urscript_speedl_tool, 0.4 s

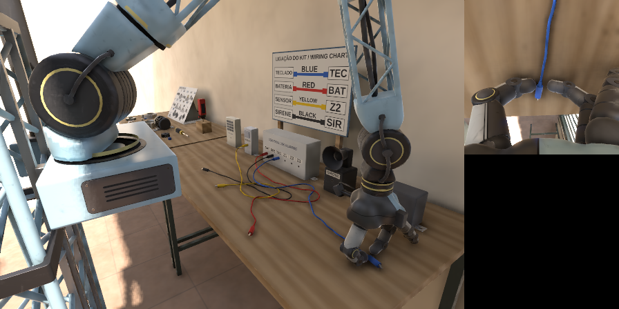R 296 445 492, 4 100 2, 88 -4 46, 19, tips 0 -22 158, 30 122 160, 0 20 160, -30 124 158. Camera 451, -2 34 94, 100 5 0

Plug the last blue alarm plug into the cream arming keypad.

speedl(in_tool([0.004, 0.002, 0.008, -0.01, -0.01, 0.29]), a=5)
rq_move(231)
set_thumb([0.000, 0.010, -0.002])
set_index([0.000, 0.002, -0.001])
set_middle([0.000, -0.009, -0.001])
set_ring([0.000, 0.000, 0.000])
